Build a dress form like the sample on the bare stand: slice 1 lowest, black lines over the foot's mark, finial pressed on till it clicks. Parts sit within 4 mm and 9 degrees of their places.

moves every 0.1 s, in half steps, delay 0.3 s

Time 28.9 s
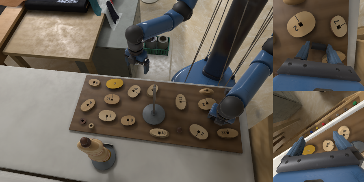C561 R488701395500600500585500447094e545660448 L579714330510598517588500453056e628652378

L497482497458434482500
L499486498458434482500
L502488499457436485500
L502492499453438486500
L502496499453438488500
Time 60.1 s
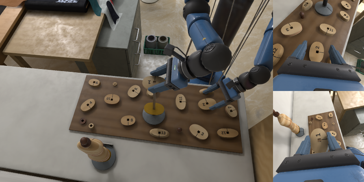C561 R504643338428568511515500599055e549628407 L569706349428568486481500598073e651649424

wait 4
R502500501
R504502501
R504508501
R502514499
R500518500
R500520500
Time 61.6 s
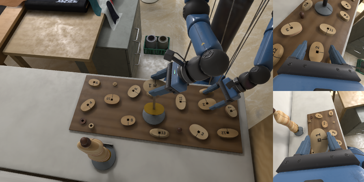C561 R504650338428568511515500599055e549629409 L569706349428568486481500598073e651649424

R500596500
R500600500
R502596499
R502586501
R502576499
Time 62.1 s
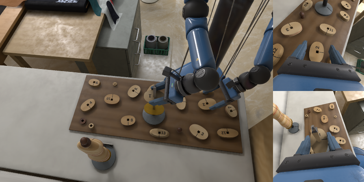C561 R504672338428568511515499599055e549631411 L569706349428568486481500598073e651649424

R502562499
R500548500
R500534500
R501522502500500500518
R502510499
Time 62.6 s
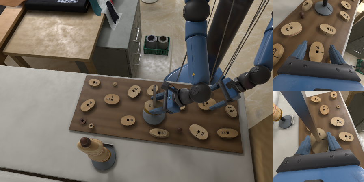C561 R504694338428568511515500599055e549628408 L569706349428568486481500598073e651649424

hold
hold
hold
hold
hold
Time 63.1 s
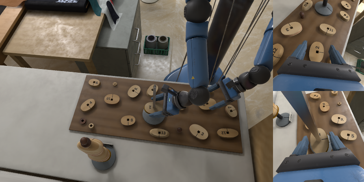C561 R505698338428568511515500599073e549625404 L569706349428568486481500598073e651649424

hold
R512486499 L500516500
R526472497 L502534501
R530470496 L502540501
R524474496 L502538499500500500473
R514484498 L500526500
L500514500
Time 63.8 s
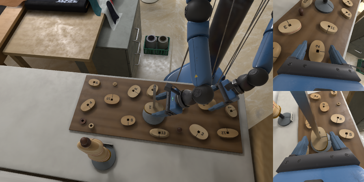C561 R508694337428568511515500599073e551626406 L570711349428568486481500598073e651649424

hold
hold
hold
hold
hold
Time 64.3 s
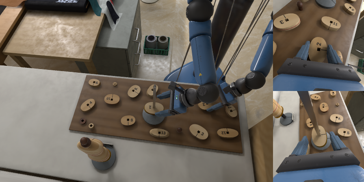C561 R511691337428568511515500599073e552627407 L570716349428568487481500598057e650650422

hold
R498490501494490508500
R499476504488480518500
R508462514482472526500
R516448523477468531500
R514452538474462528500 L501488502
R507464548473454522500 L500472500
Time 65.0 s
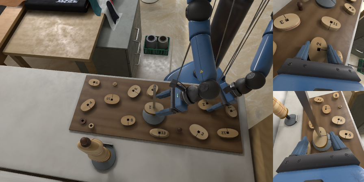C561 R510689337423564503507505600073e553633413 L570716349428568487481500598056e650650422

R494490553474452511500 L491454498498502501500
R475534554481454491500 L470430498495506503500
R452562552492464477500 L449412497493510506500
R424560547502486475500 L434400495494512508500
R400542535513504478500 L428396494494514508500
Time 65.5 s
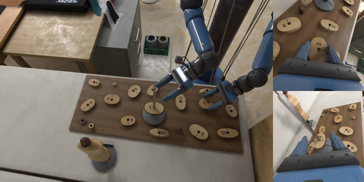C561 R512680347420544459468526591073e553649451 L569710348428568486482500598056e650649423

R384522517525516485500 L428396493498514507500
R384518500528520490500 L427398491499514504500
R399534488521514486500 L428396493499514502500
R418544489508506483500 L428396494501514502500
R435538499496502486500 L427396497501516502500
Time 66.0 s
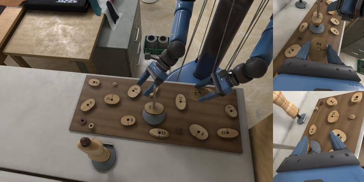C561 R490692358434561456466528590073e550650461 L552683348423563491493505600056e646650416

R456524508494500491500 L425398497501516502500
R481510505 L421400498501516502500
R496502501 L418410495500514500500
L413426486501512496500
L414450480502508493500
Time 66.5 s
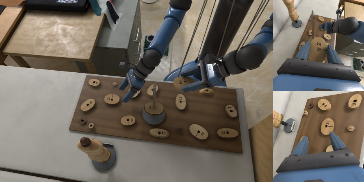C561 R469702357440571464474526593073e541648448 L531655346421562502507505600056e630648398

L424482473504504491500
L445508471506500490500
L467522478504498493500
L486524485501496496500
hold
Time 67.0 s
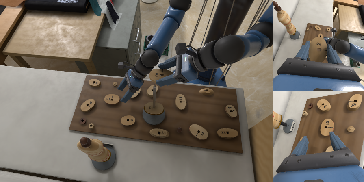C561 R468702357440571463474526593073e541647448 L508639341425566511516502599056e607636381

hold
hold
hold
L500510500
L500518500
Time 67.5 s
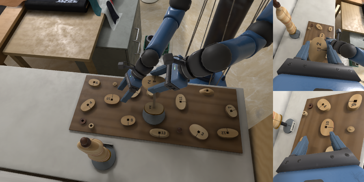C561 R468702357440571463474526593073e541647448 L504643338428568511515500599056e603633379

L500520500
L502520499
L502526499
L500532500
L498548501
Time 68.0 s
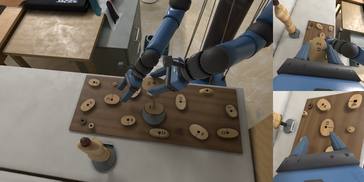C561 R468702357440571463474526593073e541647448 L504646338428568511515500599056e604633379

R500500500 L498564501
L498580501
L498592501
L498596501
L498592501
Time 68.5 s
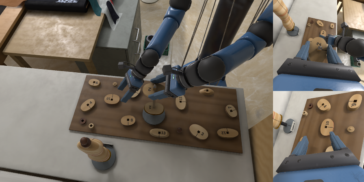C561 R468702357440571463474526593073e541647448 L504658338428568511515500599056e606635381

L498582501
L498572501
L498558501
L498546501
L498532501
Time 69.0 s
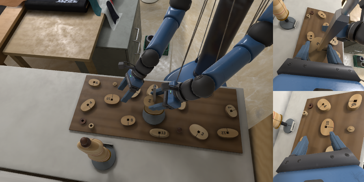C561 R469702357440571463474526593073e541647448 L504682338428568511515500599056e608637382

L498522501500500500517
L498510501
L498502501
hold
hold
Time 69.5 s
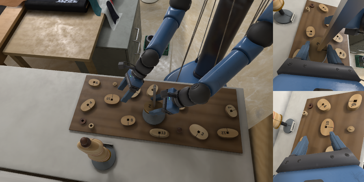C561 R468702357440571463474526593073e541647448 L504694338428568511515500599056e606635381

hold
hold
hold
hold
L512488499
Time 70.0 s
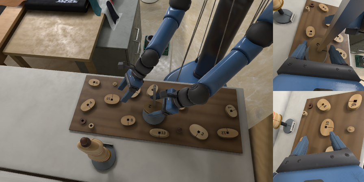C561 R468702357440571463474526593073e541647448 L503695338428568511515500599073e606635381

L526474497498502501500
L543462497491508498500
L556458500481518497500
L562468508464534497500
L562480516449550495500
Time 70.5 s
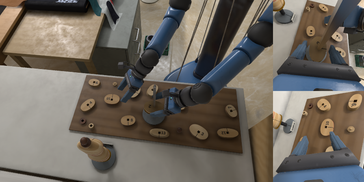C561 R468702357440571463474526593073e541647448 L506692337428568511516500599073e609637382

L565486518442556493500
L567486519442556491500
L565486520442556491500
L563486518442556491500
L559488517448550491500
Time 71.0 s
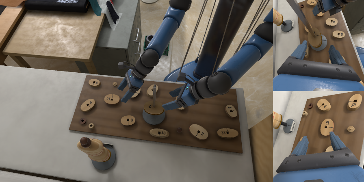C561 R468702357440571463474526593073e541647448 L523684340434575508548533581073e620644390

L552488515454544492500
L542488511465536493500
L534490510474526495500
L520494505487514497500
L506498500496506499500
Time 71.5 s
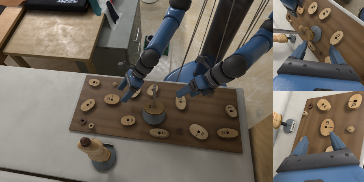C561 R468702357440571463474526593073e541647448 L540680345442582498579556525073e631648400

hold
hold
hold
B502493500
B505480501
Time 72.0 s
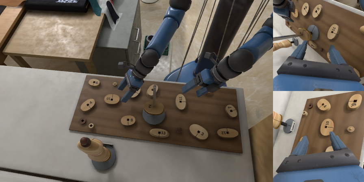C561 R468702357440571463474526593073e541647448 L545679346444583495582556507073e634649403

B509465501
B512455501
B515447501
B516444502
B515445502
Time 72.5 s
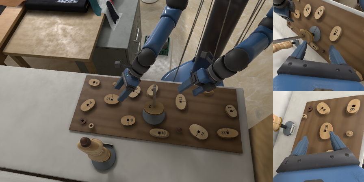C561 R462701358439571464474525593073e533647450 L539679347443582495582557508073e626649405

B513452501
B511460501
B508471501
B504485501
hold
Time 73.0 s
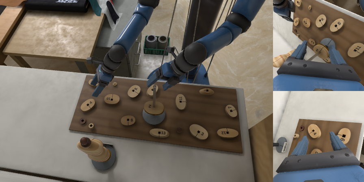C561 R431703366440571463474526593073e504647458 L507679355444583494582556508073e597649413

hold
hold
hold
hold
hold
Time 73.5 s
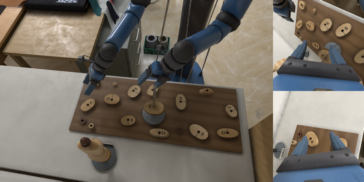C561 R424702368440571463473526593073e496647459 L500679357444583494582556508073e589649415

hold
hold
hold
L516512490495510489500
L528526482489522476500
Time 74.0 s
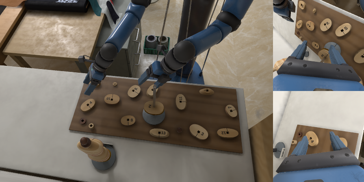C561 R424702368440571463473526593073e496647459 L500679357444583494582556508073e589649415

L546532479492536463500
L563530481497544451500
L578526481498550447500
L586520479498554445500
L583520476494558446500
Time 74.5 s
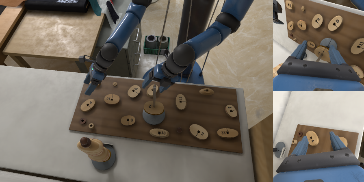C561 R424702368440571463473526593073e496647459 L507684354458591498590542492073e586648411

L575522472490560449500
L565526466486562454500
L558526460483564461500
L555522456488566464500
L554518454495568466500
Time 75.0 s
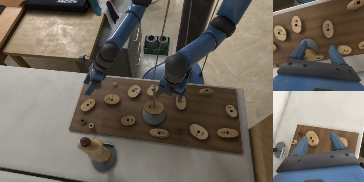C561 R424702368440571463473526593073e496647459 L528690348507600502583495444073e578645403

L556516454504566468500
L558514453512562468500
L557514451517560464500
L554516448521558461500
L547520444518556460500
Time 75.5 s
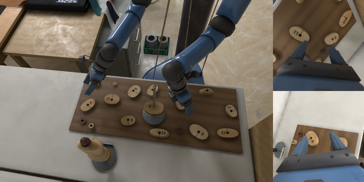C561 R424702368440571463473526593073e496647459 L543696336534592482528472408073e579645404

L540522442513556457500
L525522448508554461500
L511520456502548468500
L502520468500536475500
L497518480498526484500
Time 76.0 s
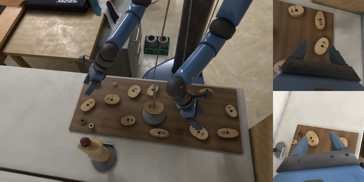C561 R424702368440571463473526593073e496647459 L557702321554580473468490406073e576643398

L495510489498516492500
hold
L500500500
hold
L501502502
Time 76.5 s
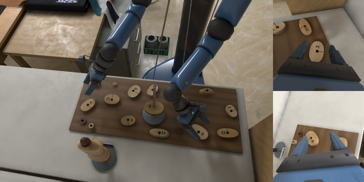C561 R424702368440571463473526593073e496647459 L558706313559568456440501420073e574642396

L502514501
L502528501
L502536501499500502500
L501536502
L501526502
L500516500500500500475
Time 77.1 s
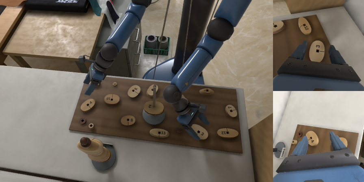C561 R424702368440571463473526593073e496647459 L559710313559568456439501421073e574641395

L500508500
hold
hold
hold
hold
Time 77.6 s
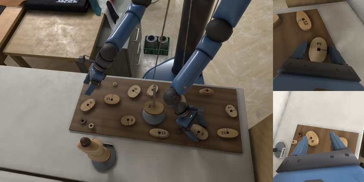C561 R424702368440571463473526593073e496647459 L559716313558568455439500420073e572640393

hold
hold
R498502484505490505500 L501484502
R496506468511478510500 L499466502501496502500
R496508455514468515500 L494460510499478519500
R496508447517464518500 L488462518495458536500
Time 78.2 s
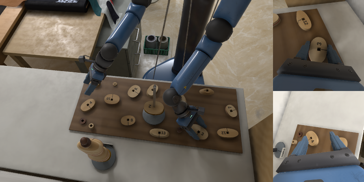C561 R424702367440571463472525593073e496647459 L559716314558568456439500420057e572640393

R495506450517464518500 L478464525492444546500
R497506457514468515500 L466466526489436551500
R498510469511476510500 L459464525485432552500
R499512482508484506500 L455460526482432550500
R500510494 L455458526484432548500
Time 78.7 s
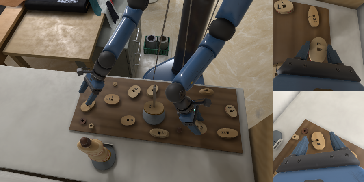C561 R422704354442568455443506582073e492645451 L555705318549582470472482406057e576642396

L459458524483432546500
L463456524485432543500
L463456524487432545500
L465454524492434546500
L467450525496434547500
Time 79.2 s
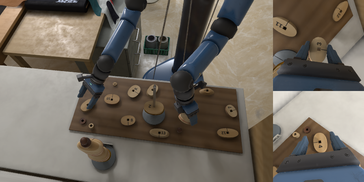C561 R422706351444568453435499576073e490643447 L543694325523595479545470416057e579644399

L469446525503434551500
L469442525510436553500
L469436525516442554500
L469430525523446554500
L469424525531450554500
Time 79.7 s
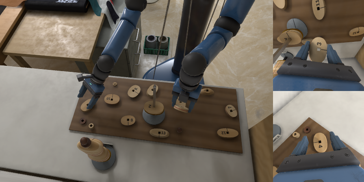C561 R422707351444568453435500576073e490643447 L534680331491598480593501463057e584646404

L469418525537454554500
L471414522545456550500
L472412520549460545500
L473418516554462539500
L472428510556462533500
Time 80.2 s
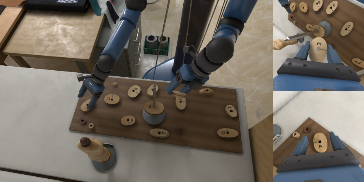C561 R422706351444568453435500576073e490643447 L525660339451587492585550518057e588647405

L468444503560460521500
L462458496563458510500
L458476491561456502500
L455494487555456496500
L458508489545460492500
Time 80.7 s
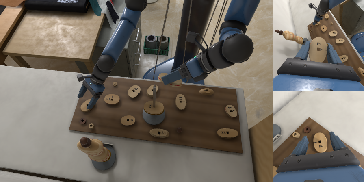C561 R422706351444568453435500576073e490643447 L517640341427568509551546573057e587645398

L462516489537466490500
L473520493527474491500
L482518494515482494500
L491510496
L498504501502498499500
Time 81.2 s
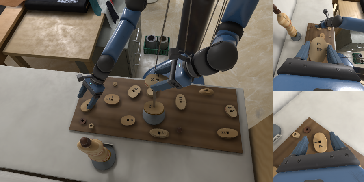C561 R422707351444568453435500576073e490643447 L506641338427567512520504598057e582642392

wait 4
L500498500
R498500501
hold
hold
R500498500
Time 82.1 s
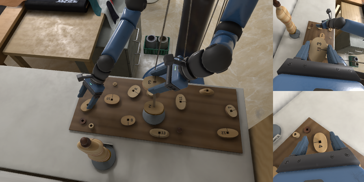C561 R422706351444568453435500576073e490643447 L504643338428568511515499599057e581642392

hold
L501502502
L501510502
L500518500
L500520500
L501522502
L501526502
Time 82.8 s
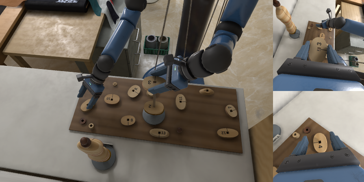C561 R422706351444568453435500576073e490643447 L504644338428568511515500599057e581642393

L500534500
L500548500
L500566500
L498582501
L500588500
